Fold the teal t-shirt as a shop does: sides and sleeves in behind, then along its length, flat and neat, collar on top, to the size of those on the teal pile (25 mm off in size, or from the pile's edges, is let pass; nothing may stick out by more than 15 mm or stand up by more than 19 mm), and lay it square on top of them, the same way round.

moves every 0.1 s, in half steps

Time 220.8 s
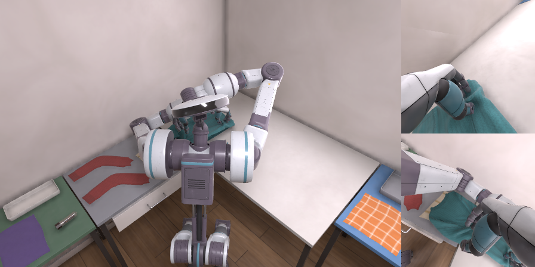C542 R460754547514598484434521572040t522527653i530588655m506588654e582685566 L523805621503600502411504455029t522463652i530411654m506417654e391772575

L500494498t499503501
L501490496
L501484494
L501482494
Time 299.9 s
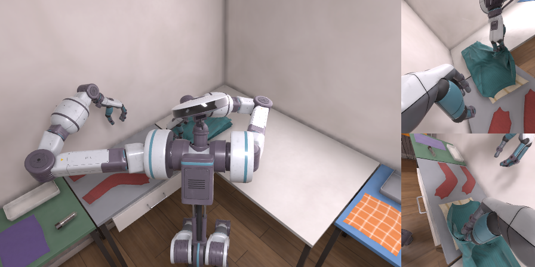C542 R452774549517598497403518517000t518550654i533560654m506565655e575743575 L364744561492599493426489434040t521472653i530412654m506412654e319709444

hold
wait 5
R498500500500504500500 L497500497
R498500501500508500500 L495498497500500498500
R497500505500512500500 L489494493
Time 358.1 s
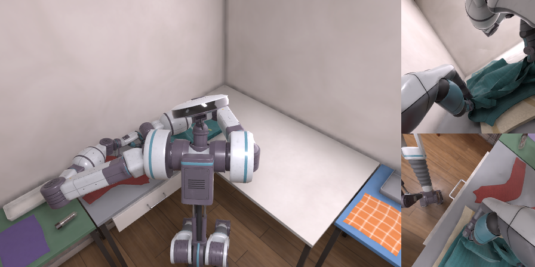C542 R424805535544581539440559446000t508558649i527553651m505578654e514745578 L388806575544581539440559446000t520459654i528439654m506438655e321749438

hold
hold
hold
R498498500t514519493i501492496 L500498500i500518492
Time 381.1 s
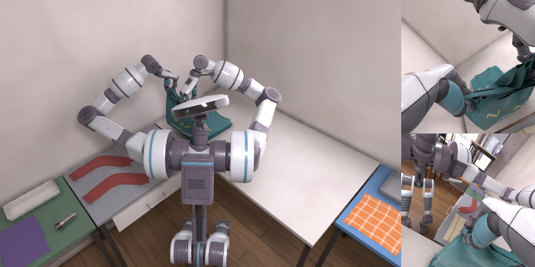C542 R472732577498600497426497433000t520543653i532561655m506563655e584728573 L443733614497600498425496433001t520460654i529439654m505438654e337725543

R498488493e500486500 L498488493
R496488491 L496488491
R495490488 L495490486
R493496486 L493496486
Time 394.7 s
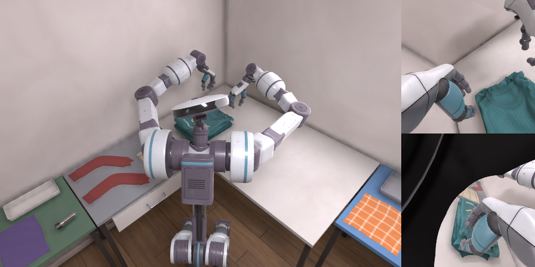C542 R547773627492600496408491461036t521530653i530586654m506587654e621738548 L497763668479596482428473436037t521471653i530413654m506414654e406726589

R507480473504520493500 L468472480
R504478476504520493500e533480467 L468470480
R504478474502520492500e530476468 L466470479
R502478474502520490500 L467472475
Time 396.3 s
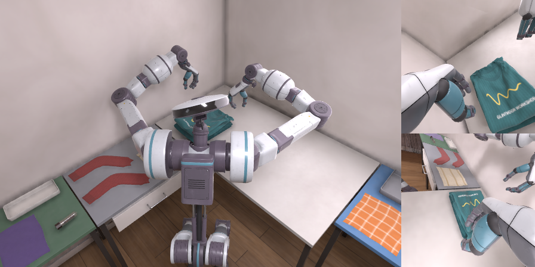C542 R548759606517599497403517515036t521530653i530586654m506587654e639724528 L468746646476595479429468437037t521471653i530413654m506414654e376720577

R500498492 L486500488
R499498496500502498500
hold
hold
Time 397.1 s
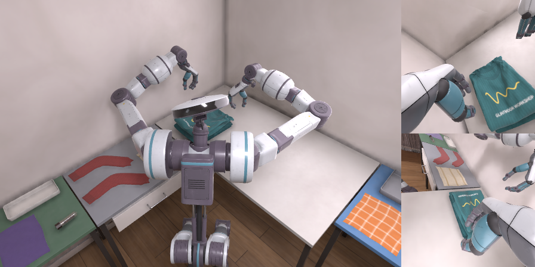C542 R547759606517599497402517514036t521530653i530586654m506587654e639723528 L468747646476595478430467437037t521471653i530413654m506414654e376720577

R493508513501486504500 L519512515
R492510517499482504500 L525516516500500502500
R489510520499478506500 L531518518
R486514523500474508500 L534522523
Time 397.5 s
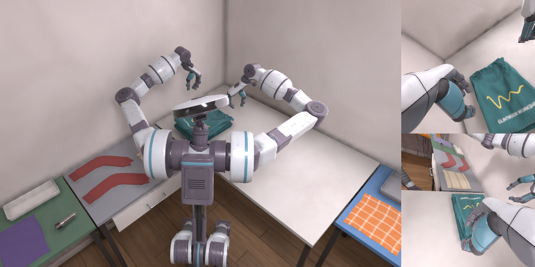C542 R545761610513599499401513500036t521530653i530586654m506587654e636726532 L473751650475594478430466437037t521471653i530413654m506414654e381721580

R486516525500472508500 L537526526500500500500
R485518527500472508500 L539530526
R485516527498472508500e473510534 L537532524500500500500e537506515
R483518527498472508500 L536534521e534504514
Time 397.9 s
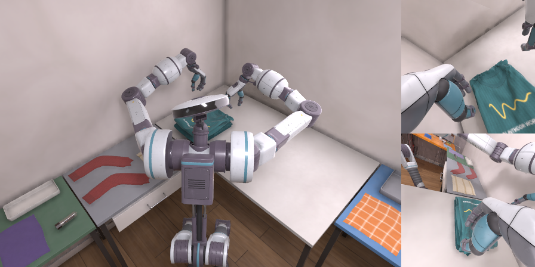C542 R542764616506600501402506480036t521530653i530586654m506587654e631729539 L481757655475594477430466437037t521471653i530413654m506414654e389723583

R483518527499472506500 L534532521
R484520525498474508500 L533534518500500500500
R481520526496474507500 L533536518
R483522527496474507500 L533538518
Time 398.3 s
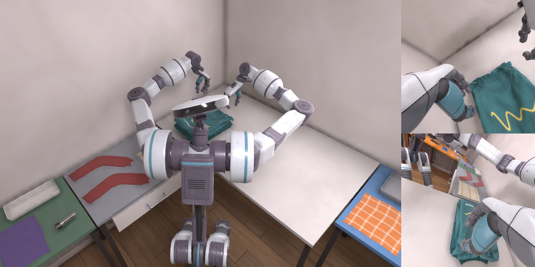C542 R538769621500600500408500461036t521530653i530586654m506587654e624733546 L488764659474594476430465437037t521471653i530413654m506414654e396725586

R481522526497474505500 L531540518
R481522526497474505500e458508535 L529542515
R482524524497474505500 L528542513
R484522523497476505500 L524538512
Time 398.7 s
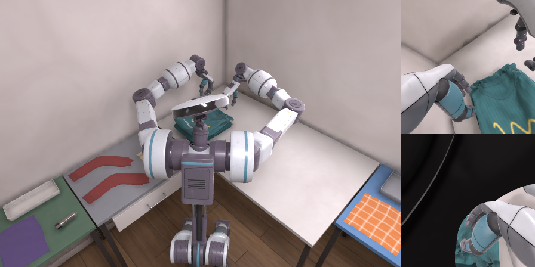C542 R535773626495600497416495446036t521530653i530586654m506587654e615736554 L493772662474594476430465437037t521471653i530413654m506414654e402729588

R485522519495480505500 L522536510
R487516517497484503500 L518530509
R490514514498486501500 L515524508
R491510510498490500500 L511518505
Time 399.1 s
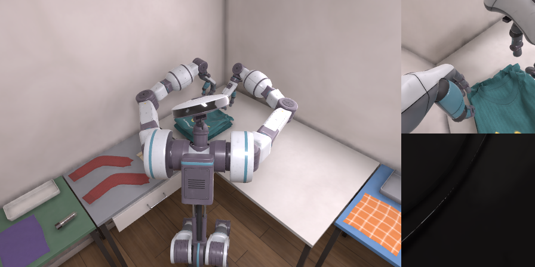C542 R532777630493599493425490435036t521530653i530586654m506587654e607738560 L498779664474594476430465437037t521471653i530413654m506414654e406732589

R495508505498494500500 L506514501
R497504503 L502508500
hold
hold
hold
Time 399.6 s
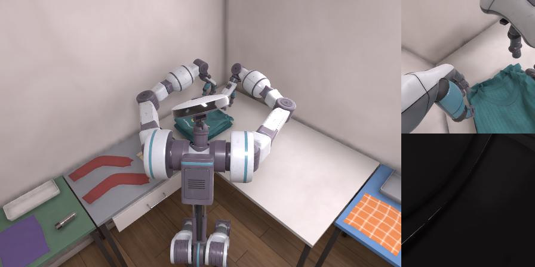C542 R531778630493599492426490434036t521530653i530586654m506587654e605739561 L498780664475594477430466437037t521471653i530413654m506414654e407733589

R498502500 L498502500502500499500
R497506497502500500500 L499506498505500497500
R493512496502498499500 L495512497506500493500e473508493
R491516496503500497500 L495516495508500492500
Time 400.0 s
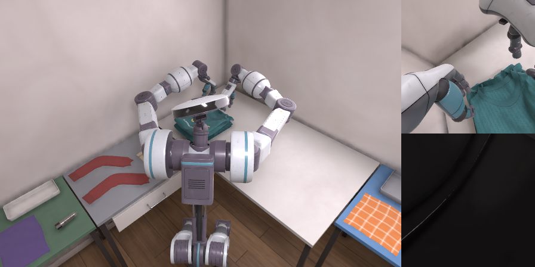C542 R530779630494600494426491433036t521530653i530586654m506587654e605739561 L498782664477595480429470436037t521471653i530413654m506414654e404734588

R489520495503500497500 L493520494509500488500
R487524493503500497500e503502497 L491524494512500486500
R488530491503500497500e502504499 L490528491512500486500
R488534491503500497500e503510497 L490532489512500484500
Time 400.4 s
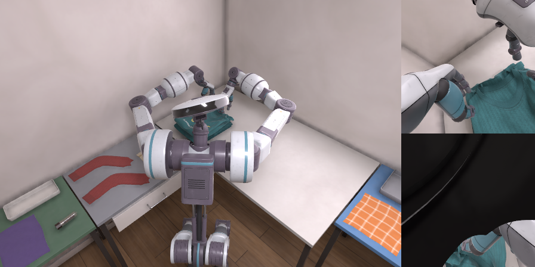C542 R528785628496600496426495433036t521530653i530586654m506587654e605740561 L497787662486598488427482434037t521471653i530413654m506414654e395739585

R490538491503500497500e503514497 L492538492512500484500
R489534493505500497500 L493538494512500486500
R491530494505500497500 L495536495509500488500
R494528492 L495532495509500490500
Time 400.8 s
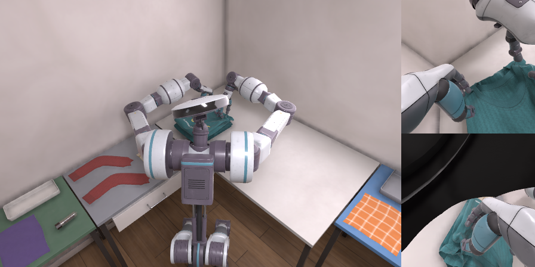C542 R526792627499600499426498433036t521530653i530586654m506587654e606743560 L496795661496600496426494433037t521471653i530413654m506414654e386747581

R495524495502500499500 L497530495506500493500
R499522498 L497524497505500495500
R499516498500500498500 L499518498503500495500
R499512498 L500512500503500497500
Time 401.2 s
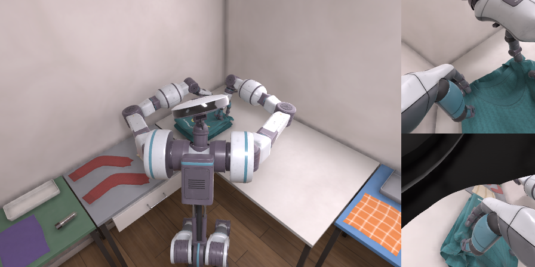C542 R525796626500600499425500433036t521530653i530586654m506587654e606745559 L495799661500600499426499433037t521471653i530413654m506414654e383751578

R498504500 L500506500
hold
hold
hold
R500506500 L500504500
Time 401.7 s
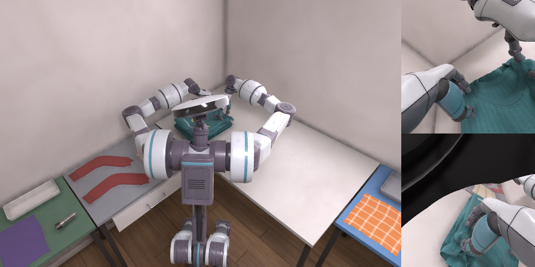C542 R525797626500600499425500433036t521530653i530586654m506587654e606746560 L495800661500600500426500433037t521471653i530413654m506414654e383752578

R502512500 L500508500
R502518500 L500514500
R502520500 L500516502e497500497
R500520500 L500514500
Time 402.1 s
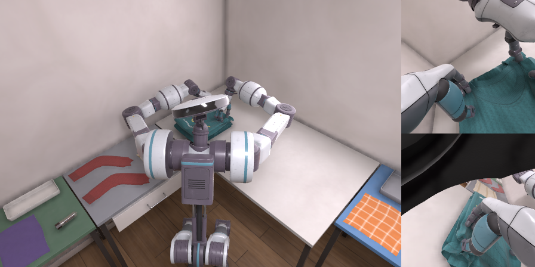C542 R526800626500600499425500433036t521530653i530586654m506587654e606747559 L495803661500600500426500433037t521471653i530413654m506414654e383753578

R500516500 L500508500
L500506500
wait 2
Ri500500501
L500502500t500499500
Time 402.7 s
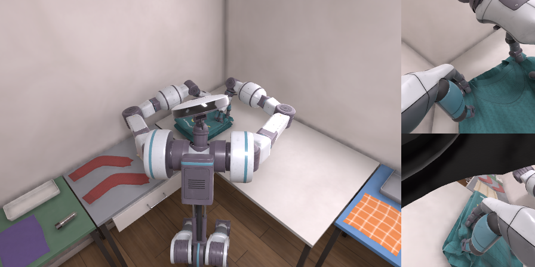C542 R526802626500600499425500433037t521529653i530586655m506587654e606748559 L495803661500600500426500433037t521471653i530413654m506414654e383753578

R500502500t500502500i500499500m500498500 Lt500497500i500501500m500502500
Rt500505500i500496499m500496500 L500504500t500495500i500504500m500504500
R500504500i500494499 L500506500t500495500m500504500
Rt500504500i500496500m500496500 Lt500496500i500504500m500504500
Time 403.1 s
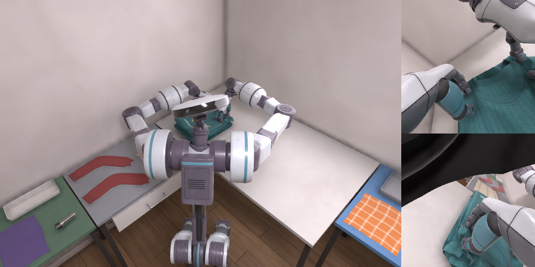C542 R526802626500600499425500433028t521534653i530582654m506583654e606748559 L495804661500600500426500433029t522466653i530417654m506418654e383753578

Rt500504500i500497500m500496500 Lt500496500i500504500m500504500
Ri500497500m500496500 Lt500496500i500504500m500504500
Rt500504500i500496500m500496500 Lt500495500i500504500m500505500
Rt500504500i500496500m500496500 Lt500495500i500504500m500505500
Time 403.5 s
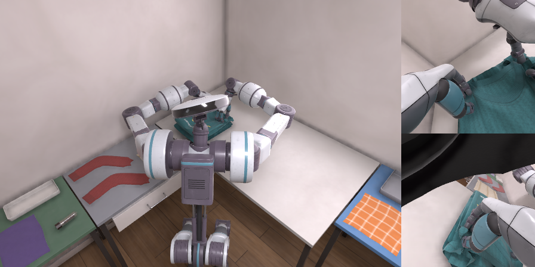C542 R526802626500600499425500433021t522537653i530578654m506578654e606748559 L495804661500600500426500433020t522462653i530421654m506423654e383753578

Rt500504500i500496500m500496500 Lt500495500i500504500m500505500
Rt500504500i500496500m500496500 Lt500495500i500505500m500505500
Rt500505500i500496500m500495500 Lt500494500i500505500m500505500
Rt500505500i500495500m500495500 Lt500494500i500505500m500505500
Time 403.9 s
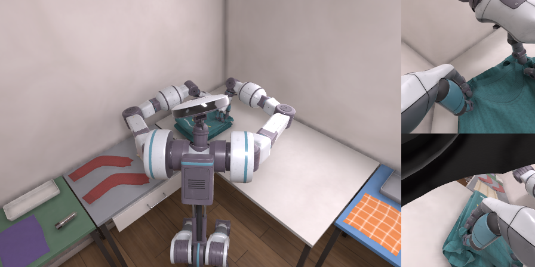C542 R526802626500600499425500433012t522541654i530574655m506573654e606748559 L495804661500600500426500433010t522457654i530427655m506428655e383753578

Rt500505500i500495500m500495500 Lt500493499i500505500m500505500
Rt500506500i500494500m500495500 Lt499493499i500506500m500506500
Rt500506500i500494500m500495500 Lt499493499i500506499m500506499
Rt500507499i500493499m500495500 Li500507499m500506499
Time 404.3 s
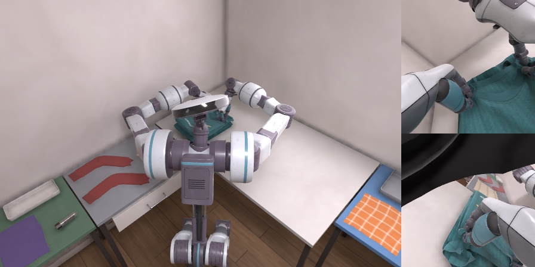C542 R526802626500600499425500433002t521546654i530569656m506567655e606748559 L495804661500600500426500433000t521453654i530431655m506434655e383753578

Rt500508499i500492499m500495500 Lt500498499i500507499m500506499
Rt500506499i500492499m500495500 Lt500496499i500503499m500501500
Rt500507498i500495498m500498499 Lt501488497i499507497m500503498
R502500500t501516495i499489496m500495497 Lt502479493i499512495m500505497
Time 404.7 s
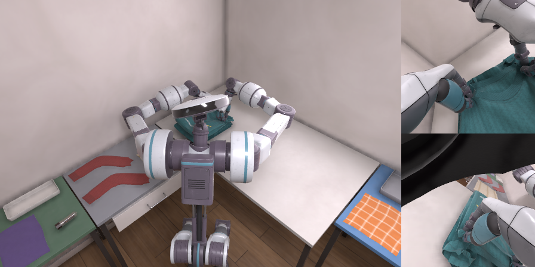C542 R526802626500600499425500433000t521546654i530567656m506564655e606748559 L495804661500600500426500433000t522452654i530433655m506436655e383753578

Rt503526491i499483494m500492496 L500500500t503472489i499518492m501509495
R500498500t504531488i499478491m501490495 Lt503471488i499519492
R500498500m501492496 L500498502
R501496502500500502500t504530488 L501494502498500501500
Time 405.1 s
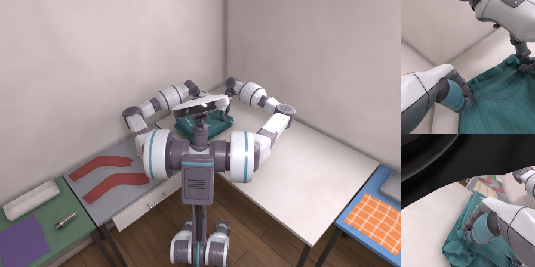C542 R526801626500600499425500433000t521550654i535564655m506561654e606748559 L495804661500600500426500433000t521451654i529433655m506437654e383753578

R501492502497500503500i494482492 L501490502497500503500
R504486501495500505500e500492502 L503484503497500505500
R506480501494500507500 L505480503494500507500
R505476503494500507500i498480491 L507476506492500508500
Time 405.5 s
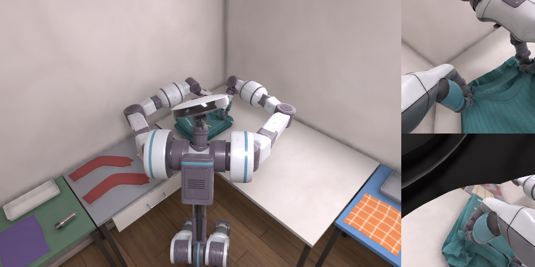C542 R526798626496600496426494434000t518551653i531565656m506561654e606747559 L496800661496600496426494433000t521451654i529433655m506437654e385751579

R506478501492500508500 L504476507492500508500
R503480503492500508500t506527489 L505476505494500509500
R503484503494500507500i491486494 L503480505494500507500
R502486500 L503484503
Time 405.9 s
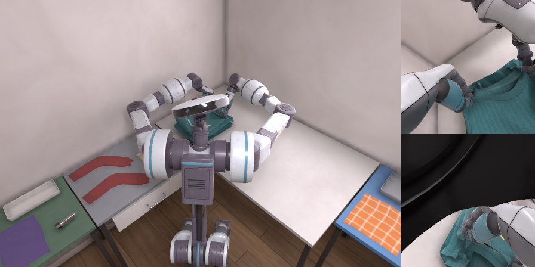C542 R527794627491599492426488434000t518554652i536562655m506561654e605747560 L496796662491599492426488434000t521451654i529433655m506437654e390747582

R502490500498500501500i493484493 L500490502497500503500
Ri498480491
R500500500
hold
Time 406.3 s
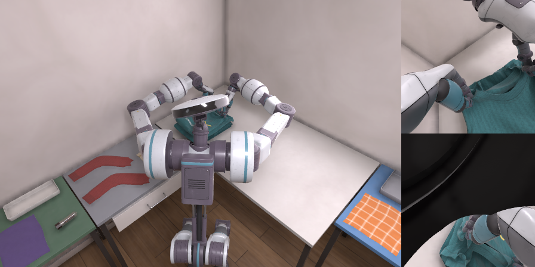C542 R527793627490599491426486434000t516554652i531565656m505563654e605747560 L496795662489599490426486434000t521451654i529433655m506437654e391745583

hold
hold
hold
hold
Ri498479491
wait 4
R502500500 L501500502
R503500503500500502500 L503500505
R507500506 L507500506500500502500
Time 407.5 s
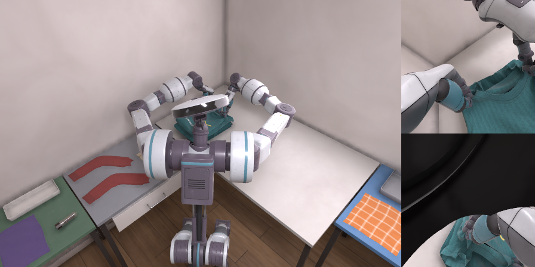C542 R528793627489599490426486434000t517554652i531566656m506563654e605747560 L497795663489599490426486434000t521451654i529433655m506437654e392745583

R511502507498500501500 L508500508
R513500507498500501500 L510502511498500501500
R514502510497500503500 L511502513497500503500
R516500512497500503500 L515500514497500503500
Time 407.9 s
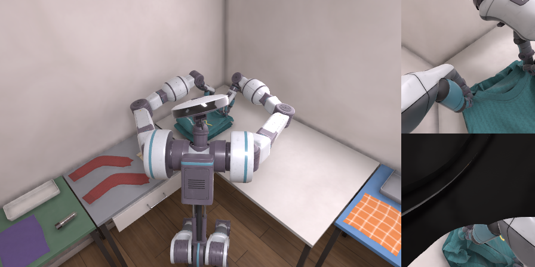C542 R530793629487599489427483434000t517554652i531566656m506563654e605748560 L499795665487599489427483434000t521451654i529433655m506437654e396745585

R517502513 L515498516497500503500
R517500513498500501500e498494501 L515500516497500503500
R517500513497500503500e495494505 L515500514499500504500
R519500513497500503500e495498505 L515502516499500504500
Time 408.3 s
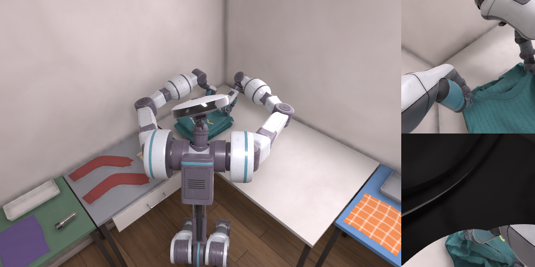C542 R534793631485598487427480435000t517554652i531566656m506563654e604747561 L502795668485598487427480434000t521451654i529433655m506437654e402744587

R518502511497500503500e495500505 L517500516497500503500
R516502510 L513502515497500503500
R516500512498500501500 L513500514
R512500509498500501500 L510500511500500502500
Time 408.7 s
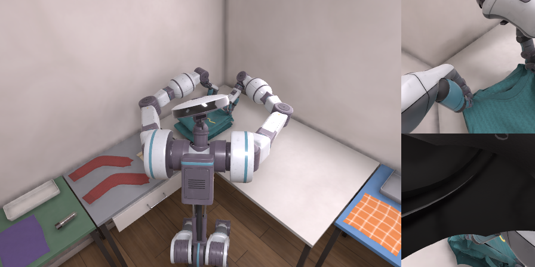C542 R537793634483597485427477435000t517554652i531566656m506563654e603747561 L505796671483597485428477435000t521451654i529433655m506437654e408743588

R509502506498500501500 L508500508500500502500
R507502504 L506500508500500502500
R505500503 L505500505500500502500
hold
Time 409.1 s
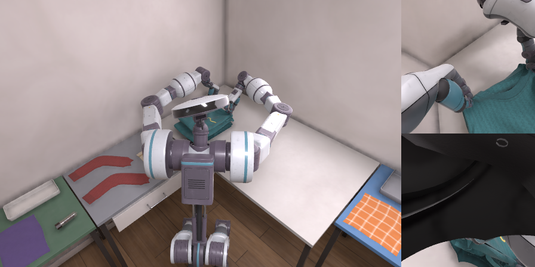C542 R539793634483597484428476435000t517554652i531566656m506563654e602747562 L506795672482597484428476435000t521451654i529433655m506437654e412742589

R500500500
hold
hold
hold
R500500500498500501500
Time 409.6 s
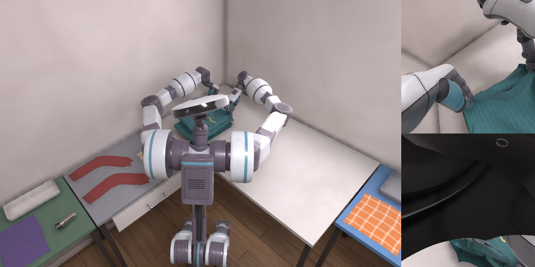C542 R539793634483597484428477435000t517554652i531566656m506563654e602747562 L506795672482597484428476435000t521451654i529433655m506437654e412742589

hold
R500502500500500500500 L500502502
R502504500 L500506502e501492502
R502510500 L502510500e500498500
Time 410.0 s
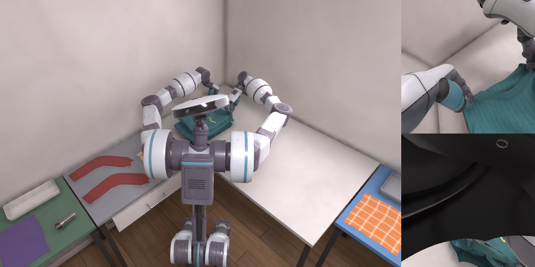C542 R539794634483597484428476435000t517554652i531566656m506563654e602748562 L506796673482597484428476435000t521451654i529433655m506437654e412742589

R502518500 L502514500e504506501
R501522502 L502522500e502514499
R501524502 L501524502e504508501
R501524502 L501524502
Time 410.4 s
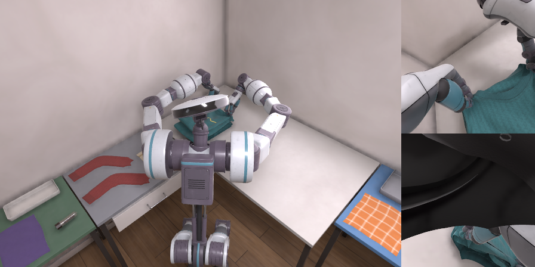C542 R539799635482597483428476435000t517554653i531566656m506563654e601749562 L506801673482597484428476435000t521451654i529433655m506437654e412743589

R502518500 L501518502
R502512500 L502512500
hold
hold
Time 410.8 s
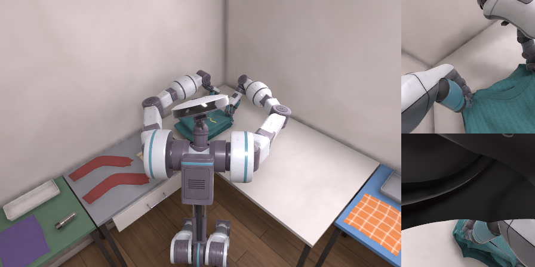C542 R539801635482597484428476435000t517554653i531566656m506563654e601751562 L506802673482597484428476435000t521451654i529433655m506437654e413745589

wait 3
L500502500
R501502502t507522491i498481492m501493496 Lt503474490i500517493m500506497
R505500503502500499500t506506496i499497498m500505499 L503500505500500498500t502490495i501504497m500495499
R507500506503500497500t505487501i499514499m500517501 L506500508501500496500t500512500i501485501m500480502
R507498506503500497500t505479501i500521499m500522502 L509500506503500497500t500522500i501482500m500474501
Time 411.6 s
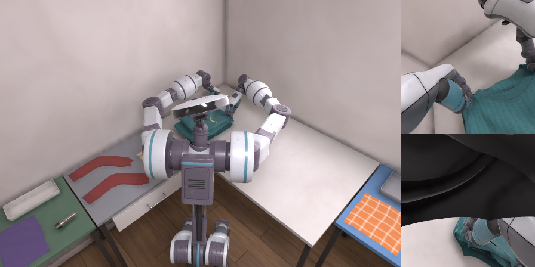C542 R540801636484597485427478435000t519552652i530570656m506569654e601750562 L507803674483597485428477435002t522452652i530430654m506430654e413745589

R507500506503500497500t503472501i499518499m500517500 L507500506503500497500t500525500i500482499m500482500
R506498508503500497500t500482500i500513499m501517499 L506498508503500497500t500514500i500489499m500492499
R506498508503500497500t500492500i500504500m501513499 L506498508503500497500t500504500i500495500
R507498506503498497500t500499500m500510499 L509498506505500497500m500499500
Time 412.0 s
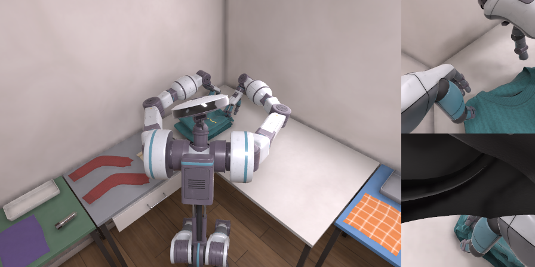C542 R541800637486598487427480435045t522526653i530590654m506592654e600749562 L509802675485598487427480435043t521474653i530411654m506411654e414746589

R509496506503500497500m499500500 L507498506505500497500
R507490506503500497500m499495501 L505492505503500497500
R505484505503500497500 L503484505503500497500
R503476505503500495500m500497501 L503478503503500497500
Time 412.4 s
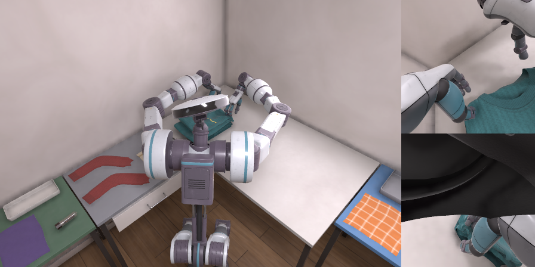C542 R543799638488599489427484434043t522526653i530589655m505591654e600748563 L510801676488599489427483434043t522474653i530411655m506411654e414746589

R503470503505500495500e508474500 L503472503503500497500
R502462500505500495500 L503464503
R497456495506500493500 L500456500
R489450487508500492500 L494450492
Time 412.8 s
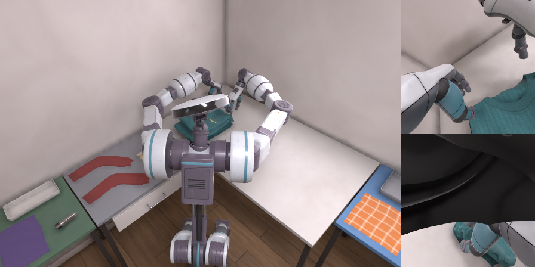C542 R543791639492599492426489434043t522526653i530589655m505590655e602743562 L511794677489599490426485434043t522474653i530411655m506411654e413743589

R481444479508500492500 L484444488
R474444473508500492500e521468491 L479442485e475470500
R469452468509500490500e519470490 L473446483e469470499
R467462467508500492500e516476492 L470450480498500501500e468474496
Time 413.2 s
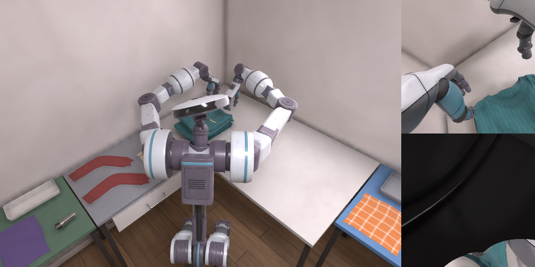C542 R539780634500600499426499433043t522526653i530589655m505590655e607736560 L506782674489599491426486434043t522474653i530411655m506411654e408737589

R467470467506500491500e514482493 L470454478e472478495
R465474465506500491500e510482494 L470458478497500503500e471478493
R458474461508500494500e510484494 L470458478
R455478458508500494500e507486496 L465460475495500503500
